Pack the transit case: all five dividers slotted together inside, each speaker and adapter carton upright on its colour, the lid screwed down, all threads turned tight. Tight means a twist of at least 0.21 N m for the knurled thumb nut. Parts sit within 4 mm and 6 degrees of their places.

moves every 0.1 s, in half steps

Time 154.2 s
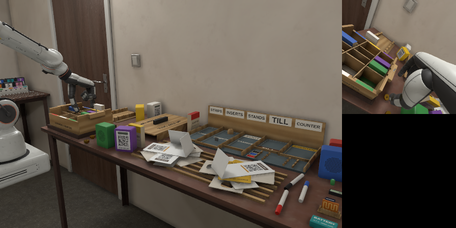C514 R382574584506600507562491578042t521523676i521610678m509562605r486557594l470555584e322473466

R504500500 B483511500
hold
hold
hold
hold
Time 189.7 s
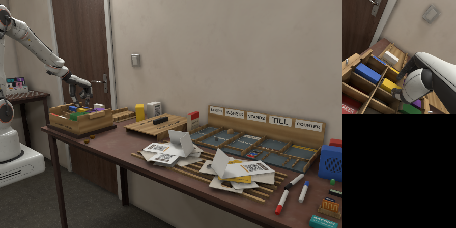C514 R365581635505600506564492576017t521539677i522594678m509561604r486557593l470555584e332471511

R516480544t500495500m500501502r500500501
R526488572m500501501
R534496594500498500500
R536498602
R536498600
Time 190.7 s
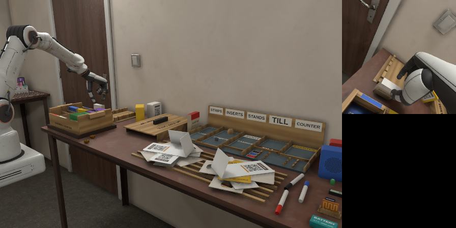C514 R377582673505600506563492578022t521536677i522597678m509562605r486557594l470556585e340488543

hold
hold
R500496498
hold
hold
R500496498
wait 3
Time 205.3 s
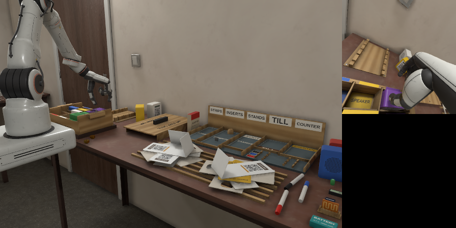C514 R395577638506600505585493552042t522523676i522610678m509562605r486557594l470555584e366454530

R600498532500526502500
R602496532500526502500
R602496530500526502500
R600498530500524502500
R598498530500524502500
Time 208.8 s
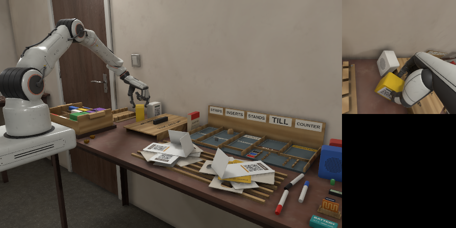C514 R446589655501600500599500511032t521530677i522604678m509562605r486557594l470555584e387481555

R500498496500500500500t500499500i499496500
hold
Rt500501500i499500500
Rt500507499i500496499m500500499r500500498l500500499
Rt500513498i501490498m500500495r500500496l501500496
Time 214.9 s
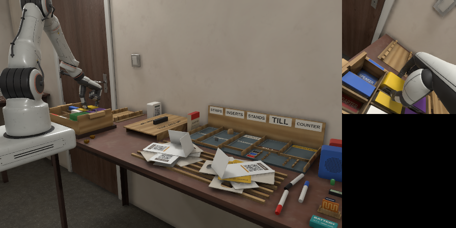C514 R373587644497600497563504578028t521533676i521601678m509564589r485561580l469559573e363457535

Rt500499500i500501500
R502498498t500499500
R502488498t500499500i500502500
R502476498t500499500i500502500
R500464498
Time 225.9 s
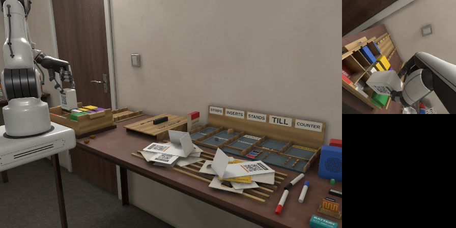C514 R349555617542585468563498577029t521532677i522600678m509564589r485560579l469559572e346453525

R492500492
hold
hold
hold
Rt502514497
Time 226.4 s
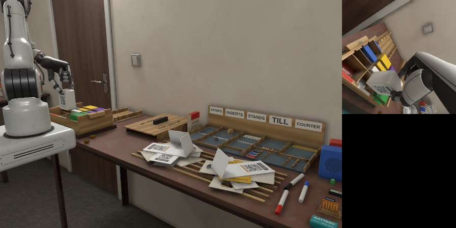C514 R348556617541585466564500576029t521532677i522600678m509564589r485560579l469559572e345454526

hold
R502498498
hold
R502498498
hold
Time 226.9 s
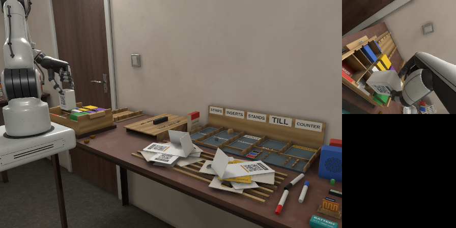C514 R348556617541585466564500576028t522533676i522600678m509564589r485560579l469559572e345454526

hold
R500514496500498500500
R500532496
R500550494500498498500
R500562496502498498500
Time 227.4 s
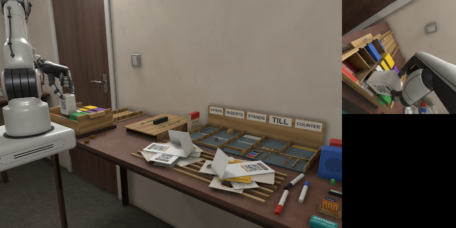C514 R348564617542584466563499577028t522533676i522600678m509564589r485560579l469559572e344455528

R498570494504500498500
R498566496504500498500
R498560496
R498554496504500500500
R500538496
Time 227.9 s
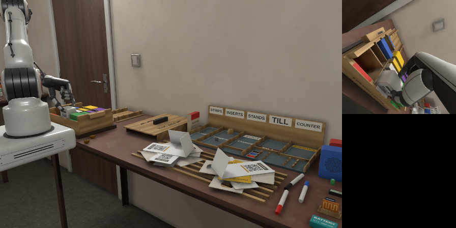C514 R348582616543584468564496577028t522533676i522600678m509564589r485560579l469559572e340461535

R500526496
R500520498
R500518498
R500510500
hold
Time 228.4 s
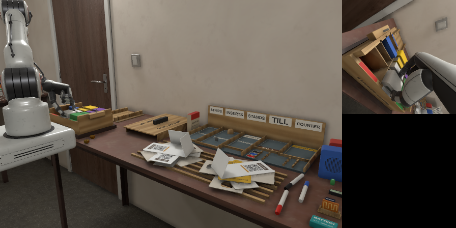C514 R348587616543585469563496577028t521533676i522601678m509564589r485560579l469559572e339463537

hold
R502502498t501509498i501490498
Rt500503500i500497500
Rt500499500i500501500
R500498496t500499500
R500488496t500498500i500501500
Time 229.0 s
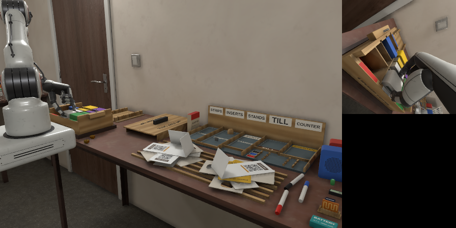C514 R348587616543585469563496577031t521532676i521603678m509564589r485560579l469559572e339464537

R502476496
R502466498
R502466498t501499500
R500478498m500498507r501497504l500499502
Rm500499508r501497509l500497508
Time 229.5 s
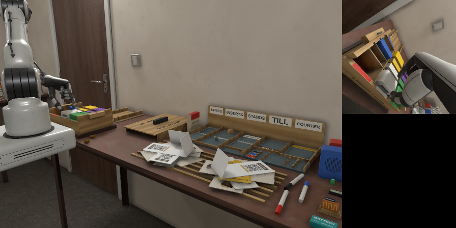C514 R348580616543585469563496577032t521530676i521603678m509563591r486559580l469559573e340461534

Rt500499500m500500508r501499507l500498505
Rm500500509r500499504l502497505
R504496498t500502500i500497500m500499509r499499507l501499506
R516486498502502500500t500504500i500495500l501499506
R532478496504506500500t500504500i500495500
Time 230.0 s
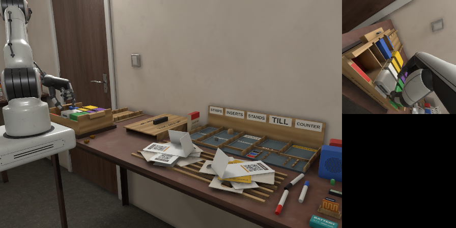C514 R349579616543585469564496577029t522531676i521601678m509562605r486556593l470555584e341460533

R562482494508514500500t500504500i500496500
R590492494512520500500t500501500
R604498494514522500500t500505499i500493498m500500498r500501498l500501498
R608498494514524500500t500499500i500498500m499500500r500501500l501500500
R608498492514524500500t500504499i500495499m500500499r500500499l501500499
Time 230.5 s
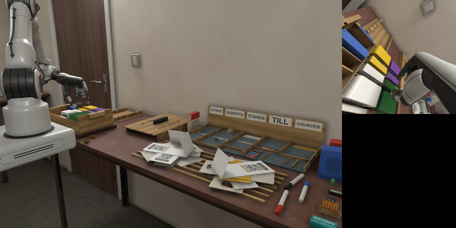C514 R372577615536589471577489563020t522536676i522594677m509561604r486557593l470556584e351456532

R608498492514524500500t500499501i500503501m500500501r500500501l500500501
R610496492514524498500
R610496492514524498500
R610498492516524498500i499501500
R608498492516524498500l501500500
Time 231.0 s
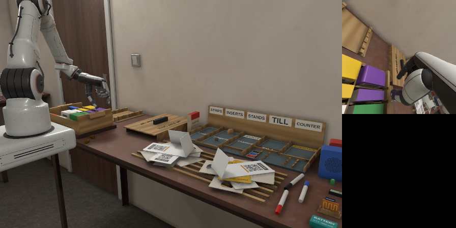C514 R402577614529592475589483542023t522535677i522597678m509561605r486557594l469556585e362455532

R606498492516524498500
R608498492516524498500
R608496492514524498500
R608496490514524498500
R608498492516524498500
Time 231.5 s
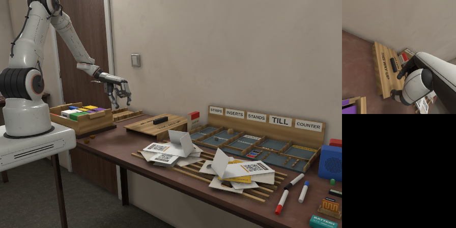C514 R431577612523596482596480518023t522535677i521597678m509562605r486557594l470556585e373456533

R610498492516524498500
R608498490514524498500
R608496490516524498500
R608496492516524498500
R610496492516524498500
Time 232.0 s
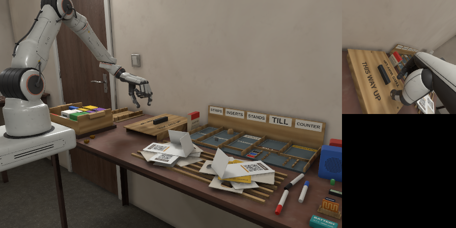C514 R460577611520598491598480492023t522535677i521597678m509562605r486557594l470556585e385460536

R608498492514524498500
R606498490514524498500
R610498492516524498500
R610498492516524498500
R608498492516526498500
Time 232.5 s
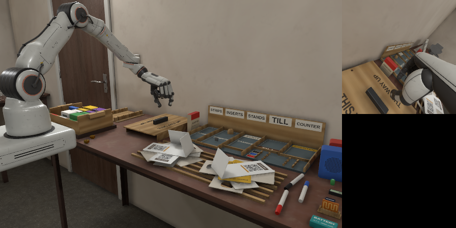C514 R490577610518598499593483467023t522535677i521597678m509562605r486557594l470556585e399469539

R606498492516526498500
R606496492514524498500
R604498492514522498500
R600502492514522498500
R590506492514520498500
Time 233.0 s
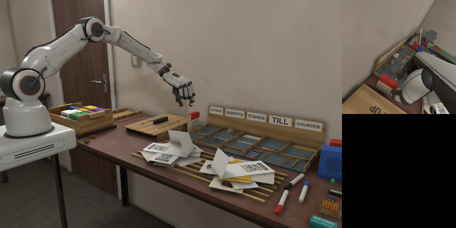C514 R519577608518598508583489445023t522535677i521597678m509562605r486557594l470556585e414484542

R558518496510512498500
R526528498504506498500
R506520500
hold
hold
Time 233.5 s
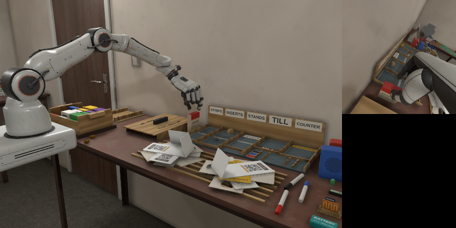C514 R527582608519598511579491439023t522535677i521597678m509562605r486557594l470556585e419492544

hold
hold
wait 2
R496498500
hold
hold
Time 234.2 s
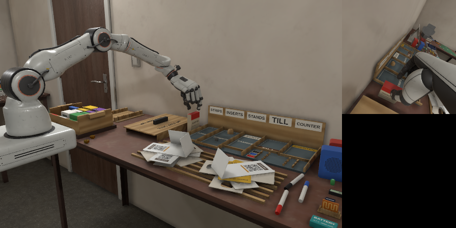C514 R527582608520597511579491439023t522535677i521597678m509562605r486557594l470556585e419492544

hold
R498514498
R498528498
R498536498500498500500
R498530498
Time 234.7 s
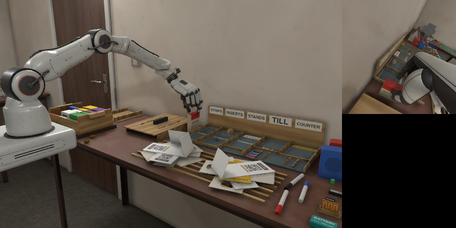C514 R527587608519598511579491440023t522535677i521597678m509562605r486557594l470556585e420494544

R498516496
hold
hold
hold
R498500500t500504500i500497500
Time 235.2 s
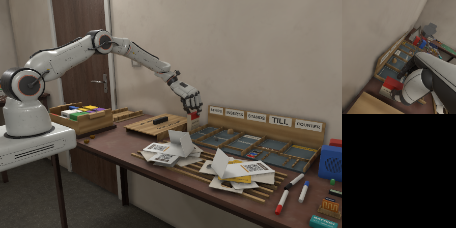C514 R527589608519597511579491440023t522535677i521597678m509562605r486557594l470556585e420494545

R498502500t500506500i500494500
R498502498
Rt499505500i500494500
Rt499505500i500494500
Rt500505500i501494500
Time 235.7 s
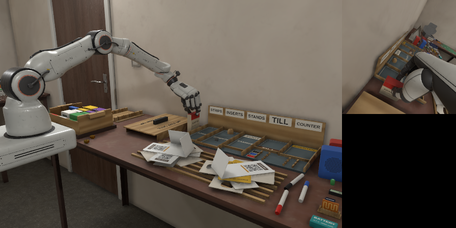C514 R527590608519597511579491440010t521543677i522589679m509561605r486557594l470556585e420495545

Rt500501500i500497500
Rt500504499i500496499r500500499l500500499
Rt501508497i501492497m500500496r500500496l500500497
Rt501511497i502489497l501500496
R500494498m500500495r500500496l501501496
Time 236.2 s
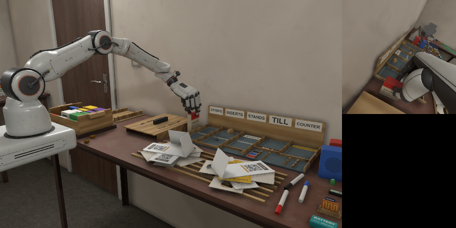C514 R527590608519598511579491440009t521544676i522587678m509562602r486557590l470556581e420495545

R500476498m500500495r500500496l501501496
R498450498r500501496
R492420498500498500500m500500496r500501496l501501497
R482402500500496502500m500500496r500501496l500501497
R468396504500492502500
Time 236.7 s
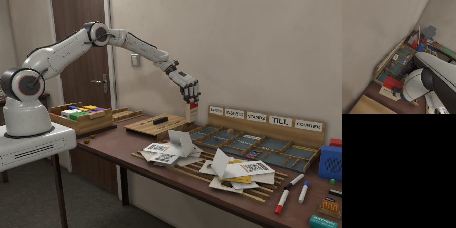C514 R524572609519598512581491442009t521544677i522586678m509562595r486558584l470558576e417487542

R452402506500490500500m500500496r500501496l500501497
R430416510500486500500
R414434512500480500500m500501496r500502497l500501498
R402454516500476500500
R396472516500476502500
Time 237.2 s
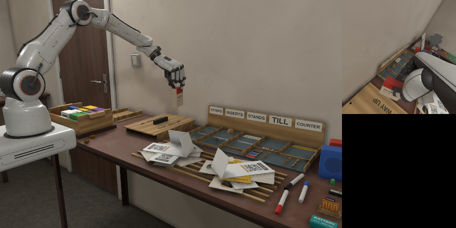C514 R502554613517597515590491457009t521544677i522586678m510563590r486560580l469559573e402466533

R394488516498476502500t502511497m500501499r499502499
R392496516500476502500
R390498518500474502500
R390496518500474502500
R390498518500474502500
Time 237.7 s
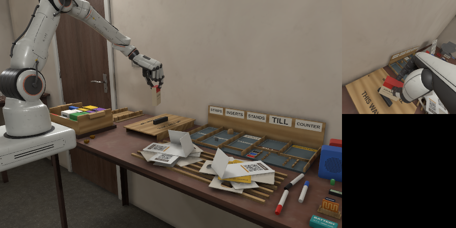C514 R472553618514597518597490479009t522545676i522587678m510564589r486561579l469559573e387454524

R392500516500474502500
R392500516500474504500
R392498518500474504500
R392498518500474502500
R390498518500474502500
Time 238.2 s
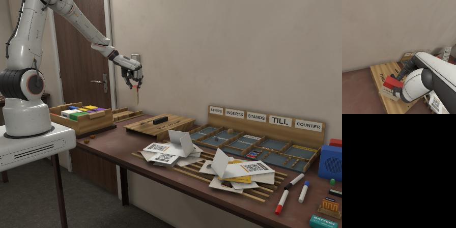C514 R442553623509597521599490504009t522545676i522587678m510564589r486561579l469559573e376448516

R390498518500474502500
R392498518500474502500
R394496518500474504500
R394498518500474504500
R392498518500474502500
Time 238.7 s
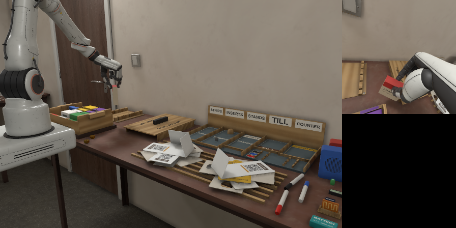C514 R412553628504597522596490527009t522545676i522587678m510564589r486561579l469559573e369445510

R394498520500474502500
R392496520500472502500
R394498518500474504500
R394498518502474504500
R396498520502474502500
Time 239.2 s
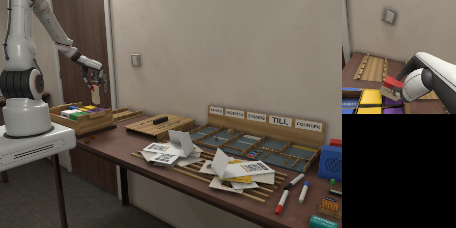C514 R382553634498597522586490550009t522545676i522587678m510564589r486561579l469559573e364444508

R394496520500474502500
R392496520500474502500
R392498520500472504500
R396498520500474504500
R400498518500476502500
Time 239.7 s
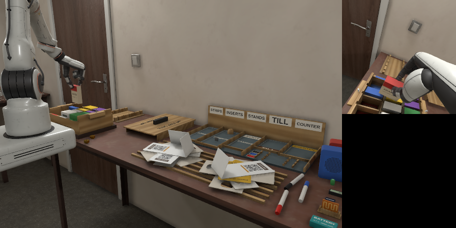C514 R352553639493598521572491569009t522545676i522587678m510564589r486561579l469559573e359445510

R406498518502476502500
R432510512502482502500
R462518506500490502500
R486512502
hold
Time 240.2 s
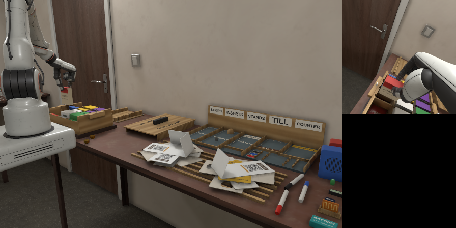C514 R339556642490598520564491576009t522545676i522587678m510564589r486561579l469559573e356447514

hold
hold
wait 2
R502498498
R504498498
hold
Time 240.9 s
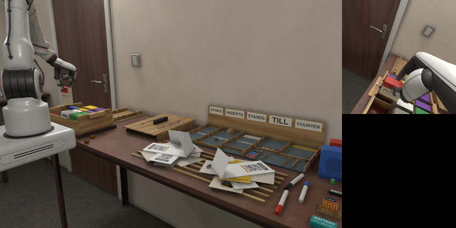C514 R339556642490597520564491576009t522545676i522587678m510564589r486561579l469559573e356447514

hold
hold
R498510500
R496526500500500498500
R496544498502500496500
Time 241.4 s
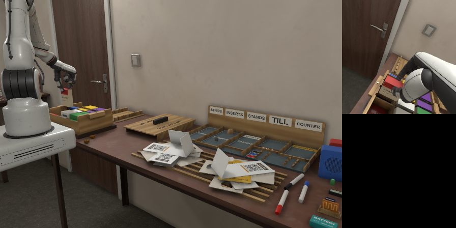C514 R339560642491598520564491576009t522545676i522587678m510564589r486561579l469559573e355447516

R496558496504502496500
R496566494506502496500
R498570494506500496500
R498566494506500496500
R498564494506500498500
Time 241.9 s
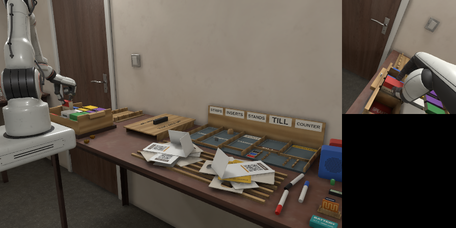C514 R338579641495597524564485575009t522545676i522587678m510564589r486561579l469559573e351452524

R498548496504500498500
R500532496
R500524496
R502520498
R502512498
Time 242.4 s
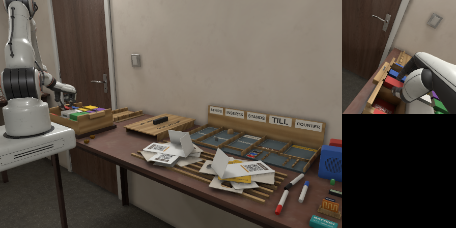C514 R338587641495597525564484575009t522545676i522587678m510564589r486561579l469559573e348456530

hold
hold
Rt501507498i501492497
R502496498t500502499i500497499
Rt500499500i500501500
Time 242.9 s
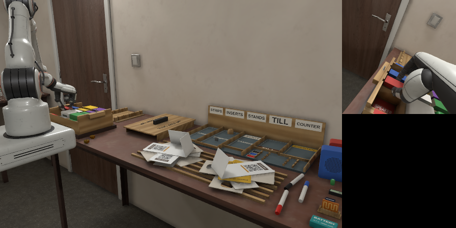C514 R338587641495597525564483575011t522543676i522587678m510564589r486561579l469559573e348456530

R500494498i500502500
R500486498t500499500i500502500
R500474498t500498500i499502500
R502468498t500499500i499503500m500499502r500499501l500499501
R502470498m500498507r500498506l501497504
